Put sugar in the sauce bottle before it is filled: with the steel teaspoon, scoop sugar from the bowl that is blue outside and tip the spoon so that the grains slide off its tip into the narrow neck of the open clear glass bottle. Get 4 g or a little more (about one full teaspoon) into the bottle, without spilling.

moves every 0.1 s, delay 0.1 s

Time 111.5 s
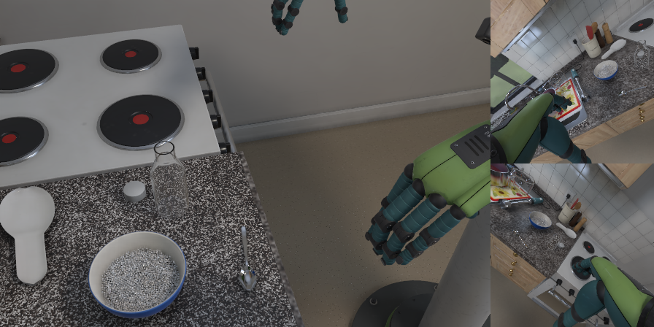C544 R533615457500600500405500469096t515488623i521606624m504606625r487607622l472604602e573608538 L550608337501600500595500532096t515512623i521394624m504394625r487393622l472396602e651565309

hold
Lm500502500
Li498500500m500519499r500511501l500502501
Li496500500m500544485r500542494l502524507
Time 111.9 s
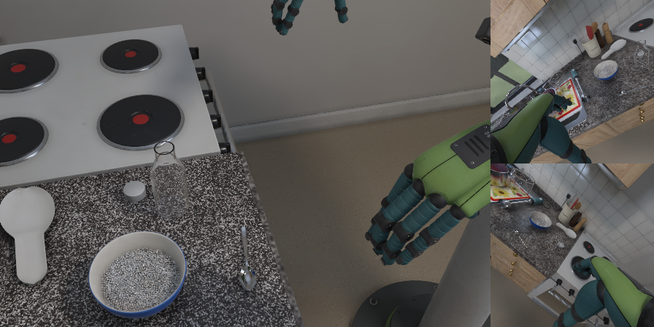C544 R533615457500600500405500469096t515488623i521606624m504606625r487607622l472604602e573608538 L550608337501600500595500532096t515512623i521394624m504399625r487395622l472396603e651565309

Li495500500m501556462r502564467l506554496
Lm502542456r503552448l507562468
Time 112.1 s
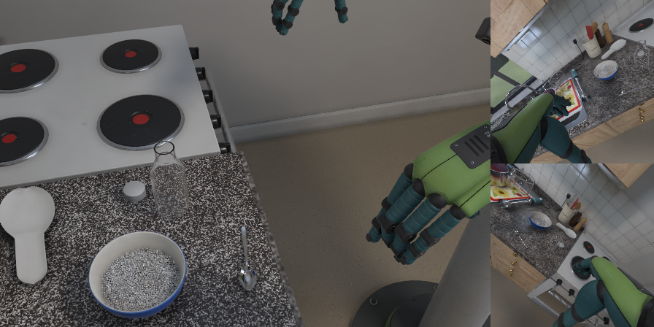C544 R533615457500600500405500469096t515488623i521606624m504606625r487607622l472604602e573608538 L550608337501600500595500532081t515512623i518394624m504438610r488436614l474422609e651565309

Li498500500m502519468r502525456l504539454
Ll502512462
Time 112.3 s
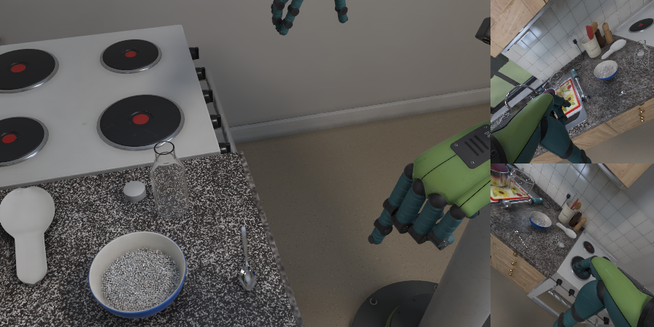C544 R533615457500600500405500469096t515488623i521606624m504606625r487607622l472604602e573608538 L550608337501600500595500532072t515512623i516396624m505455586r490460582l478458588e651565309

Lm501501493
Lm500500495r500500495l501500494
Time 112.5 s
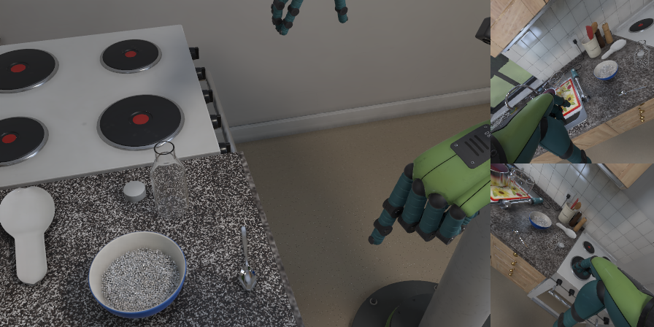C544 R533615457500600500405500469096t515488623i521606624m504606625r487607622l472604602e573608538 L550608337501600500595500532072t515512623i516395624m506457578r490461571l479461562e651565309

L499500500r500500498l500500498
L496500499500500502500r500500498l500500499
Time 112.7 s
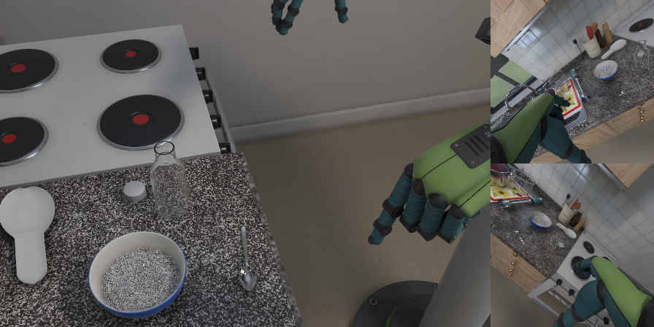C544 R533615457500600500405500469096t515488623i521606624m504606625r487607622l472604602e573608538 L550608337501600500595500532072t515512623i516395624m506456575r490461568l479461560e651565309

L490500497501501505500r500500498
L484501495502501507500
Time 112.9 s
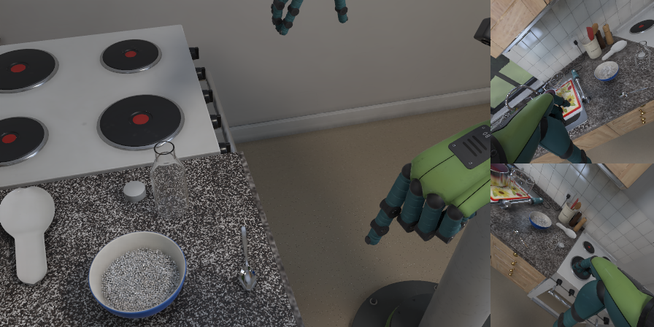C544 R533615457500600500405500469096t515488623i521606624m504606625r487607622l472604602e573608538 L548608336497600500595503531072t515512623i516395624m506456574r490461568l479461560e651566308

L478501494503502510500
L471501494503503513500r500499499e492520491
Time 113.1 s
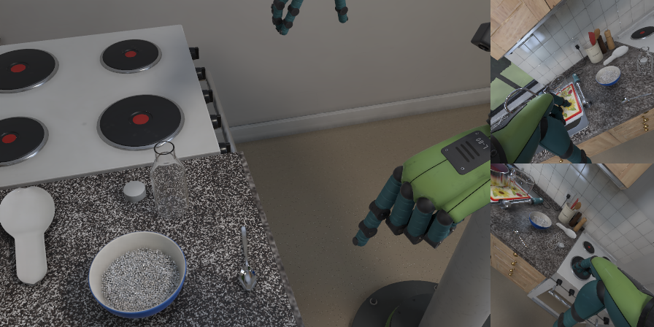C544 R533615457500600500405500469096t515488623i521606624m504606625r487607622l472604602e573608538 L543608335490599503595508530072t515512623i516395624m506456574r490461566l479461560e650568307

L466500494503503516500e489524489
L462501495503504518500e487525490
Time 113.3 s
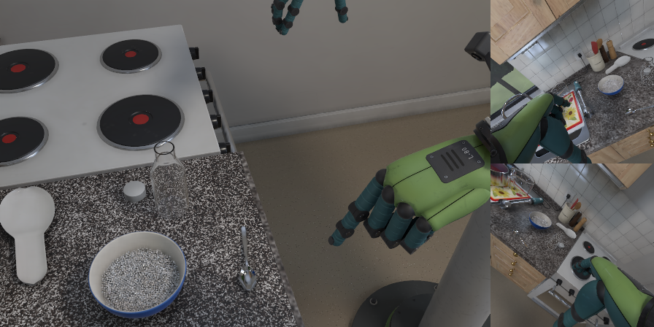C544 R533615457500600500405500469096t515488623i521606624m504606625r487607622l472604602e573608538 L537608334482598505595515529072t515512623i516395624m506456574r490460566l479461560e649571306

L459500498503507520500e484528490
L457501502502509521500e481530491
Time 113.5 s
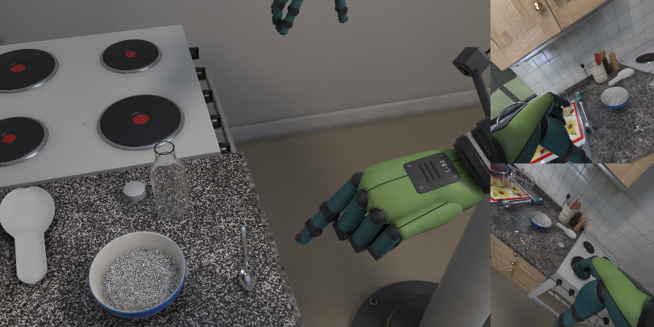C544 R533615457500600500405500469096t515488623i521606624m504606625r487607622l472604602e573608538 L525608333466594509592531524072t515512623i516395624m506456574r490460566l479461560e644580303

L455501508502510522500e476531492
L455502517501513523500e472532494
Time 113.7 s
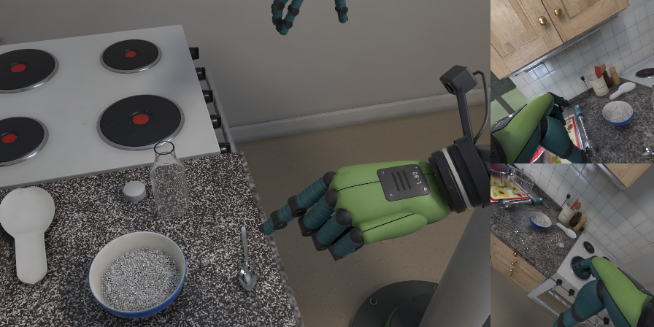C544 R533615457500600500405500469096t515488623i521606624m504606625r487607622l472604602e573608538 L515608335452587514587545518072t515512623i516395624m506456574r490460566l479461560e639586301

L457503528500516523500e468532496
L460504538499520523500e464531499
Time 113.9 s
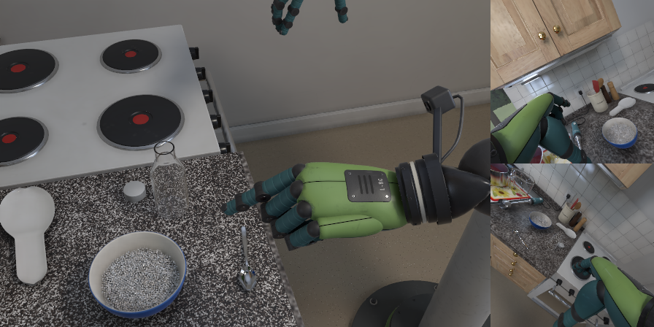C544 R533615457500600500405500469096t515488623i521606624m504606625r487607622l472604602e573608538 L508609339443580518582556511072t515512623i516394624m506456574r490460566l479461560e635590300

L464505547496523523500
L470506554493524522500
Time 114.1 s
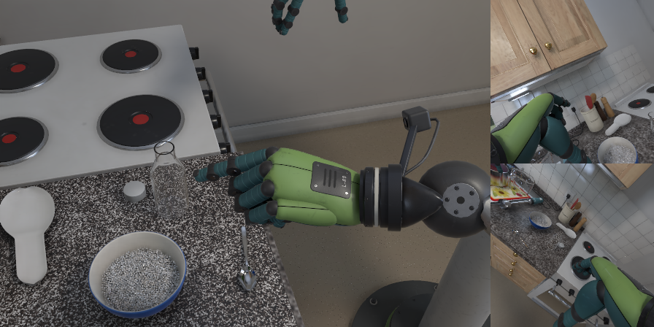C544 R533615457500600500405500469096t515488623i521606624m504606625r487607622l472604602e573608538 L497609352432567530569572493072t515512623i516395624m506456574r490460566l479461560e623600300

L476508561490526521500
L483511570486530520500
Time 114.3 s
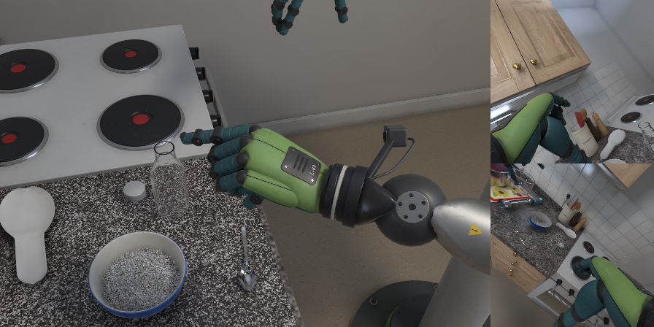C544 R533615457500600500405500469096t515488623i521606624m504606625r487607622l472604602e573608538 L492611365429559538554581476072t515512623i516395624m506456574r490460566l479461560e614606303

L491515576483533518500
L502525577480534515500
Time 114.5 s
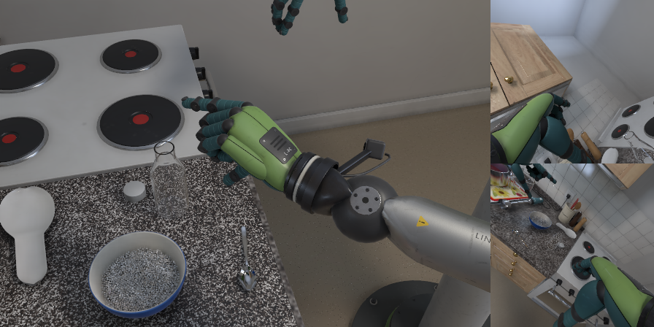C544 R533615457500600500405500469096t515488623i521606624m504606625r487607622l472604602e573608538 L490614382432555548534582455072t515512623i516395624m506456574r490460566l479461560e603606306

L511535575476536513500
L517540565473536511500
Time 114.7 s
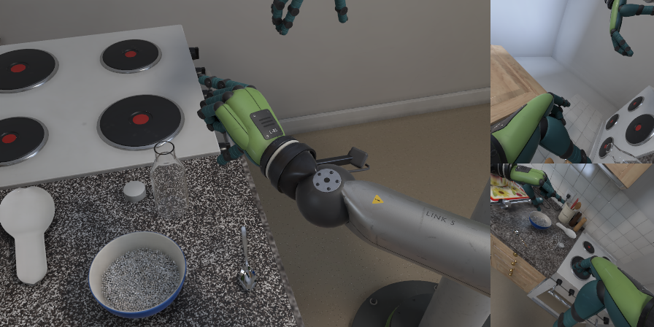C544 R533615457500600500405500469096t515488623i521606624m504606625r487607622l472604602e573608538 L492621399440557556510575434072t515512623i516395624m506456574r490460566l479461560e592606312

L521546553471535509500
L522549537468534507500
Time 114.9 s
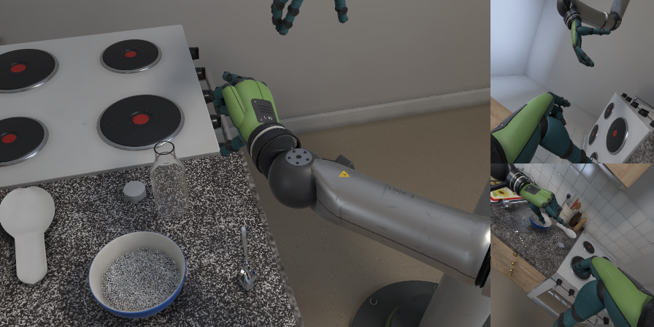C544 R533615457500600500405500469096t515488623i521606624m504606625r487607622l472604602e573608538 L497631411451566557486559420072t515512623i516395624m506456574r490460566l479461560e583604317

L519548520466532505500
L515544504464528503500
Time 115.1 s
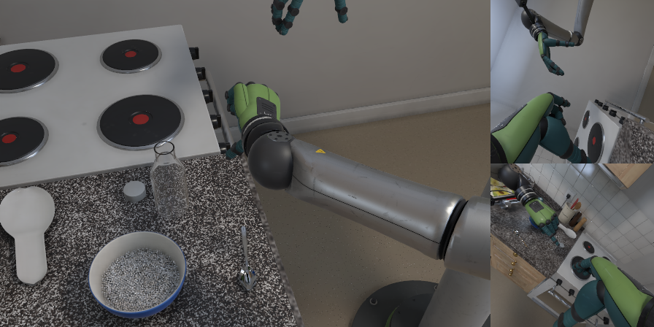C544 R533615457500600500405500469096t515488623i521606624m504606625r487607622l472604602e573608538 L501640415458574552468542415072t515512623i516395624m506456574r490460566l479461560e579602321

L510538489464524502500e475472529
L505529478464520501500
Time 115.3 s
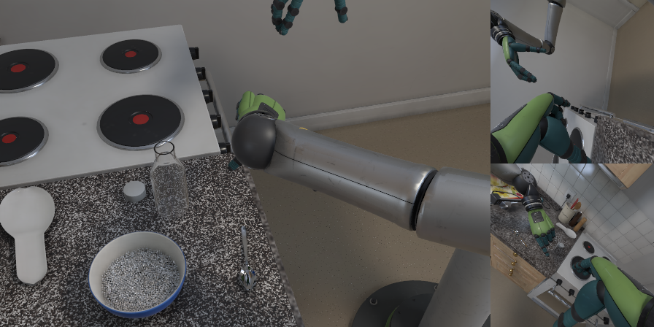C544 R533615457500600500405500469096t515488623i521606624m504606625r487607622l472604602e573608538 L504650414465586538450518415072t515512623i516394624m506456574r490460566l479461560e573598327

L500519471466516501500
L496510467468513501500
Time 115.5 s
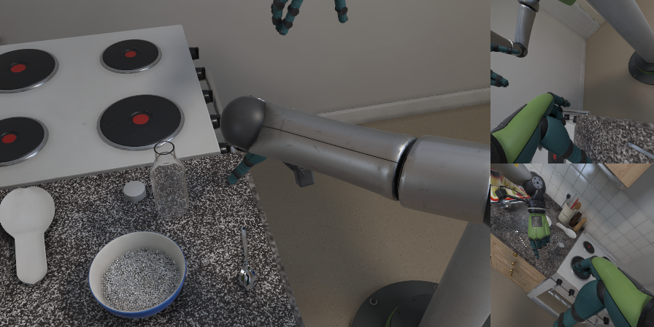C544 R533615457500600500405500469096t515488623i521606624m504606625r487607622l472604602e573608538 L505656408469593520438496421072t515512623i516394624m506456574r490460566l479461560e569591333

L494503466471510501500
L493497469475507501500
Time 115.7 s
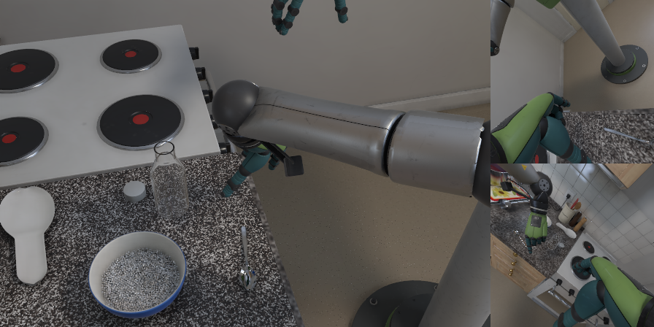C544 R533615457500600500405500469096t515488623i521606624m504606625r487607622l472604602e573608538 L503657398468595496431474433072t515512623i516394624m506456574r490460566l479461560e565585340

L493495474480504500500
L495494480485503500500e496485513
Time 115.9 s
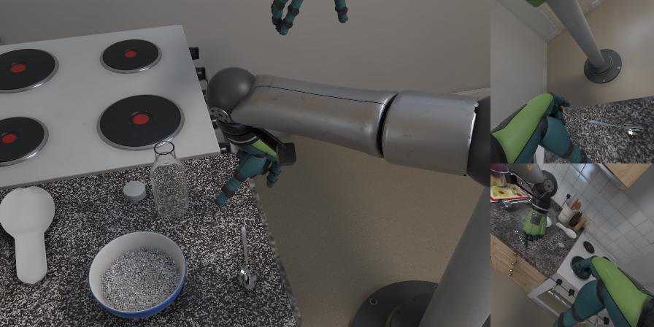C544 R533615457500600500405500469096t515488623i521606624m504606625r487607622l472604602e573608538 L502656392467593486429466439072t515512623i516395624m506456574r490460566l479461560e564583341

L497495487490502501500e498489509
L498497495495501501500
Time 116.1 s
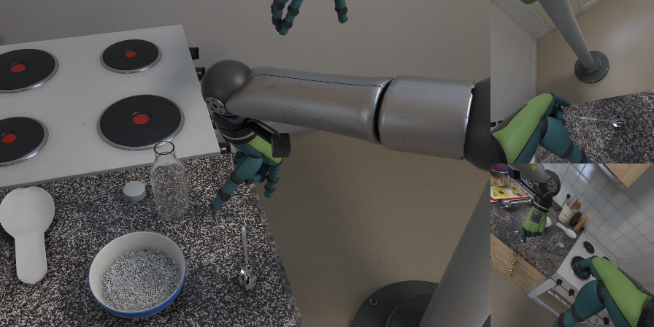C544 R533615457500600500405500469096t515488623i521606624m504606625r487607622l472604602e573608538 L501655388466591476428459445072t515512623i516395624m506456574r490460566l479461560e564579345

L499499498498500500500
L500500500
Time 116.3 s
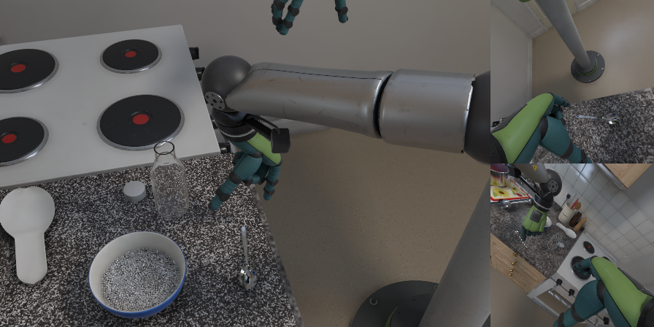C544 R533615457500600500405500469096t515488623i521606624m504606625r487607622l472604602e573608538 L501655387466591475428458445072t515512623i516395624m506456574r490460566l479461560e563578345

hold
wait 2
L500501500500501499500t500498501i500502501
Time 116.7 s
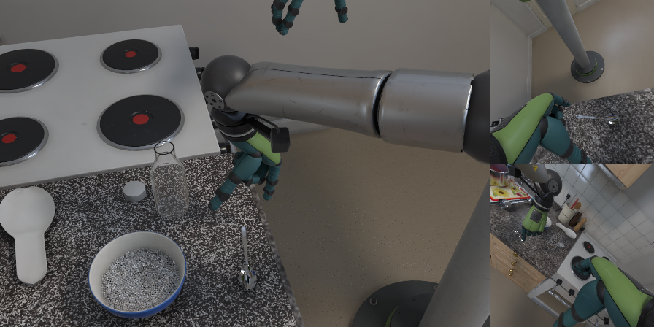C544 R533615457500600500405500469096t515488623i521606624m504606625r487607622l472604602e573608538 L501655387466591474428458445072t515512623i516394624m506456574r490460566l479461560e563578345

L500502500501503499500t500493501i500507501
L500504500502505498500t500488501i500511501
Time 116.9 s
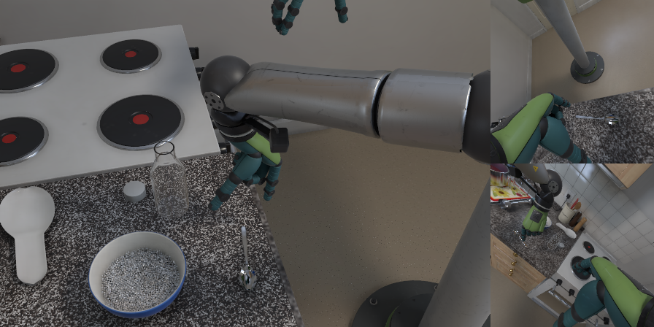C544 R533615457500600500405500469096t515488623i521606624m504606625r487607622l472604602e573608538 L501655387467591475427458446071t515511623i516396624m506456574r490460566l479461560e563579345

L501506500502508497500t500486501i500512501
L501508500502511496500i499513492
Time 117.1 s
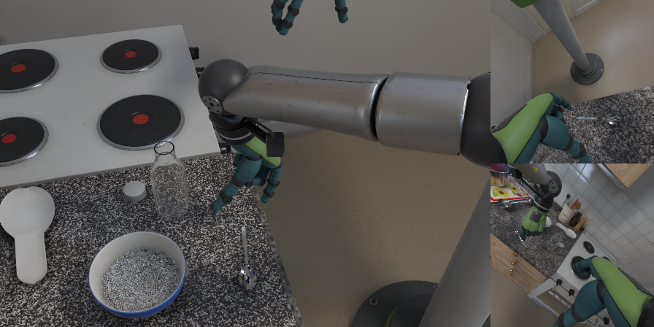C544 R533615457500600500405500469096t515488623i521606624m504606625r487607622l472604602e573608538 L501656387467592478424460449060t515505624i516404625m506456574r490460566l479461560e563579345

L501509500503513495500i500513487
L500510500503514494500t500499497i501512483
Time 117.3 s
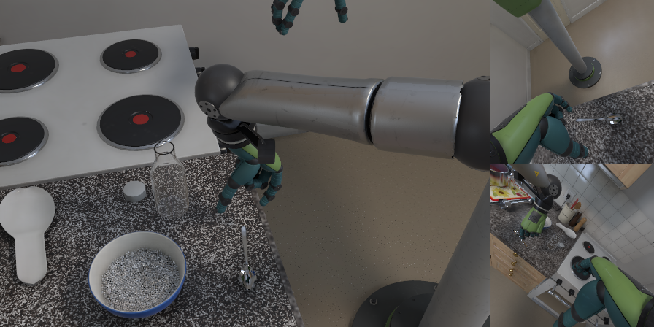C544 R533615457500600500405500469096t515488623i521606624m504606625r487607622l472604602e573608538 L501658388469594484417465457045t515496625i515416619m506456574r490460566l479461560e561582347

L500511500503515494500t500496493i501510489
L501511500503515493500t500490486i501510495
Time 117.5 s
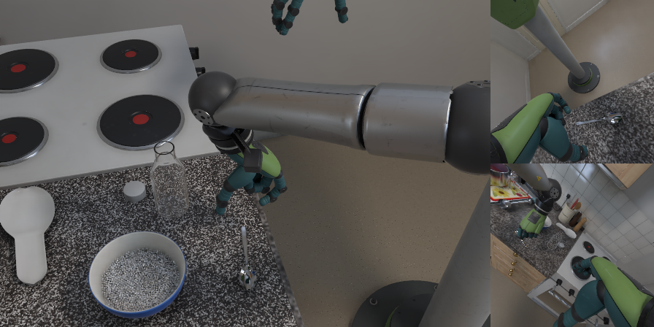C544 R533615457500600500405500469096t515488623i521606624m504606625r487607622l472604602e573608538 L501660388471595488412469464042t515496624i516421610m506456574r490460566l479461560e561584348

L501512500502515493500t500489484i501510499
L500514500501515494500t501490488i501505500
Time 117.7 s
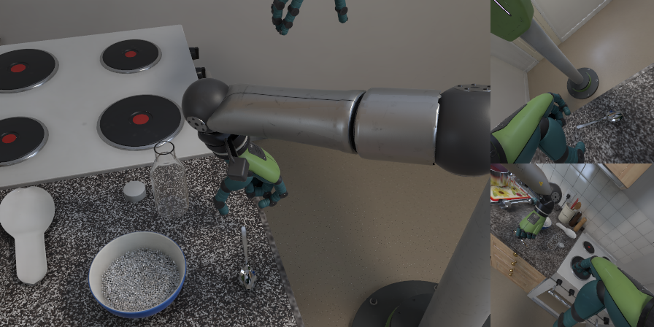C544 R533615457500600500405500469096t515488623i521606624m504606625r487607622l472604602e573608538 L502663388476597494406476476029t516486613i517429608m506456574r490460566l479461560e558587351

L500517500501513495500t501491494i501505500
L501521499501510495500t501490498
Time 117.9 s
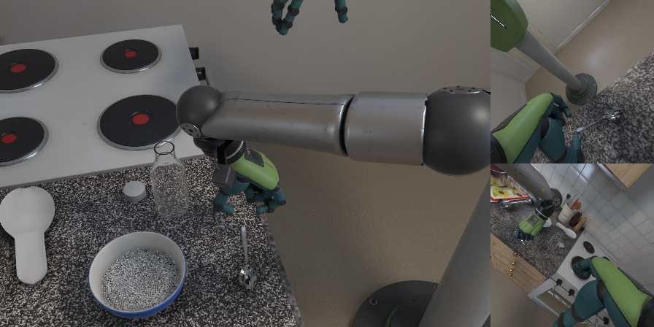C544 R533615457500600500405500469096t515488623i521606624m504606625r487607622l472604602e573608538 L502666388479598497404479484024t516483608i517431608m506456574r490460566l479461560e557589352

L501523499500508496500t500496499i500502499
L500522500500505498500t500495498i501507497m500500498r500500498l500500498
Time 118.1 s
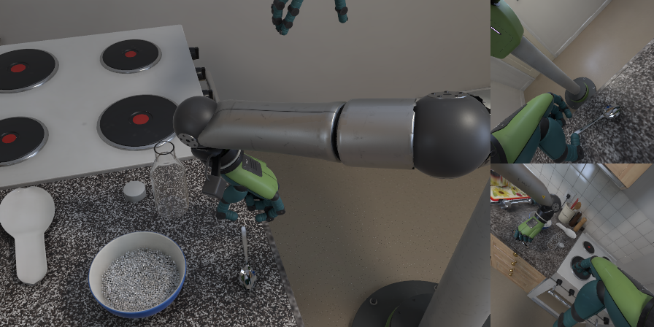C544 R533615457500600500405500469096t515488623i521606624m504606625r487607622l472604602e573608538 L502671388482598499402482491017t517477607i518433608m506456574r490460566l479461560e556592355

L500520500t500501500i500501500m500500501r500500501l501500500
L500516500t501497500m500500501r500500501
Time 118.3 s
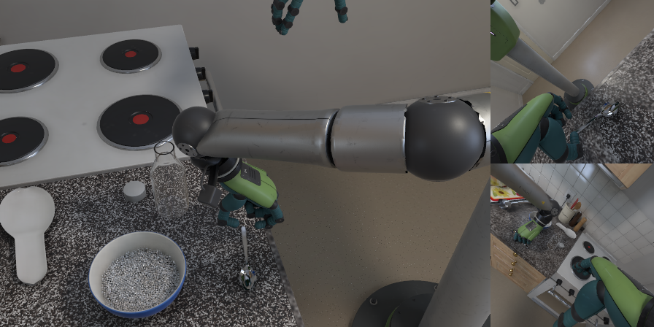C544 R533615457500600500405500469096t515488623i521606624m504606625r487607622l472604602e573608538 L502675388484599499402484494014t516475606i518436606m506456573r490460565l478461559e555595356

L500510500t501498500i500501500m500500501r500500501
L500505500t501491497i501508496m500500497r500500497l500500498
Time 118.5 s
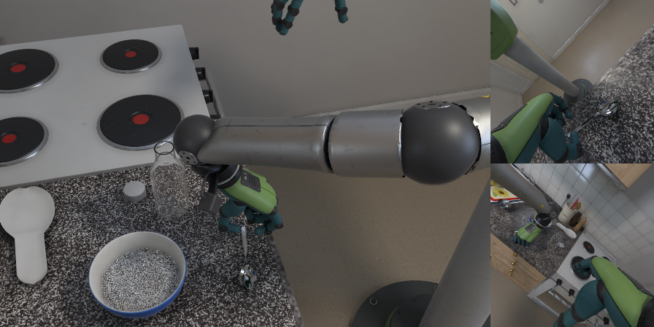C544 R533615457500600500405500469096t515488623i521606624m504606625r487607622l472604602e573608538 L502679388484599499402484494014t517474606i518435607m506457575r490460566l479461560e554597357

Lt500499500i500499500m500500499r500500499l499500500
Lm500500501r500500501l500500501
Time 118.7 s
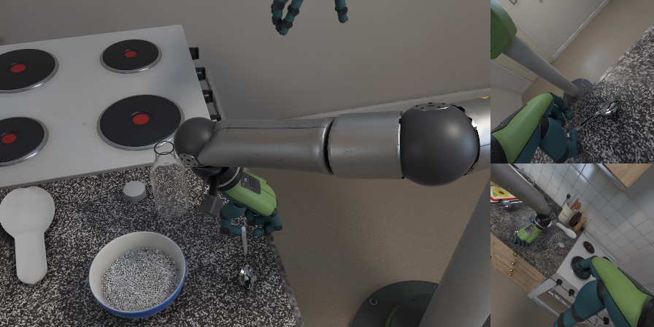C544 R533615457500600500405500469096t515488623i521606624m504606625r487607622l472604602e573608538 L502679388483599499402483494007t518470605i518440605m506457573r490460565l479461559e554598357

Lt500503502r500500502l500500501
hold
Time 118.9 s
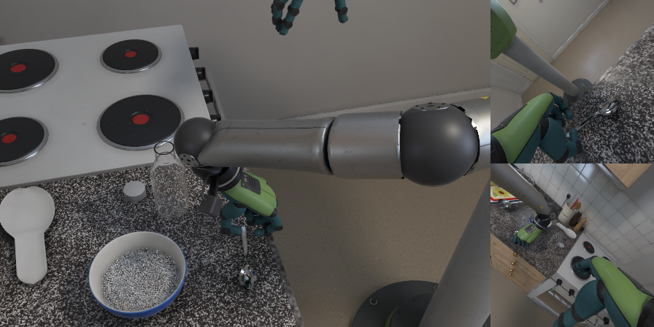C544 R533615457500600500405500469096t515488623i521606624m504606625r487607622l472604602e573608538 L502679388483599499402483494011t517472606i518435607m506457574r490460566l479461560e554598357

L499501500
L499502500500500499500
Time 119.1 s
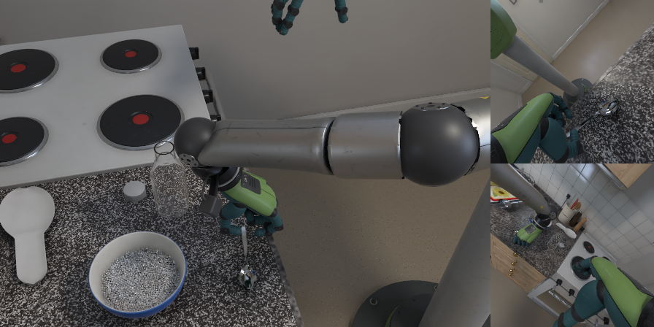C544 R533615457500600500405500469096t515488623i521606624m504606625r487607622l472604602e573608538 L502679388483599499402483494012t517472607i518434607m506457575r490460566l478461560e554598357

L499504500
L499505500500500499500
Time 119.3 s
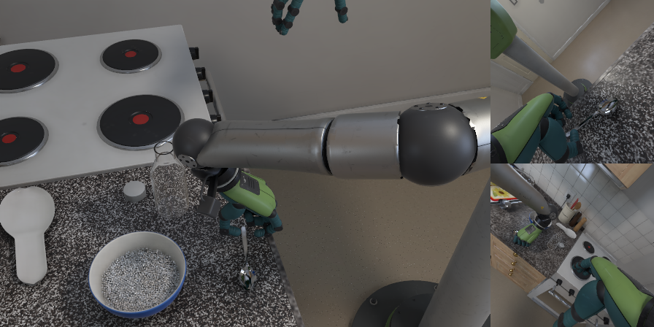C544 R533615457500600500405500469096t515488623i521606624m504606625r487607622l472604602e573608538 L502680388484599499401484494012t518472607i518434607m506457575r490460566l478461560e554598358

L498505500500500499500
L498505500500500498500
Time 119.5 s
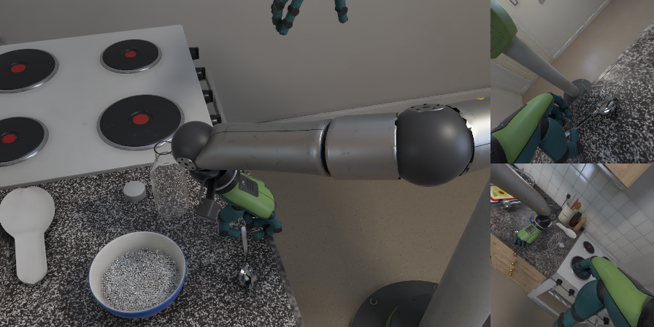C544 R533615457500600500405500469096t515488623i521606624m504606625r487607622l472604602e573608538 L502681388485599499401485494012t518472607i518434607m506457575r490460566l478461560e554599359

L499505500
L499505499500500499500
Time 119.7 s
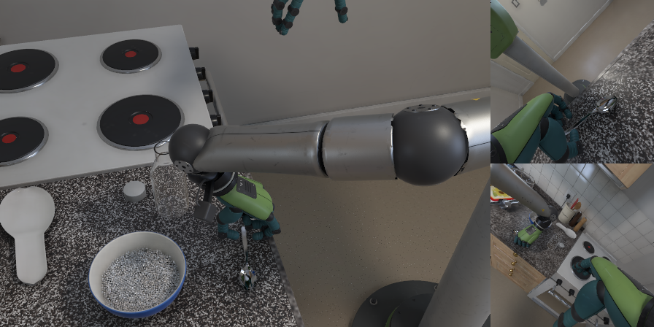C544 R533615457500600500405500469096t515488623i521606624m504606625r487607622l472604602e573608538 L501682388486599499401486494012t518472607i518434607m506457575r490460566l478461560e553601360

L499506499
L500506500
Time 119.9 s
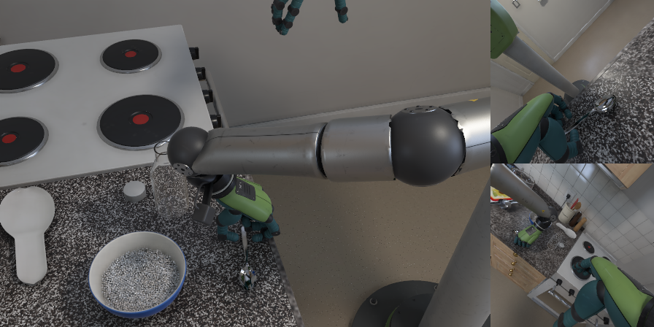C544 R533615457500600500405500469096t515488623i521606624m504606625r487607622l472604602e573608538 L501683387487599499401487494012t518472607i518434607m506457575r490460566l478461560e553602361

L500505501
L500505500
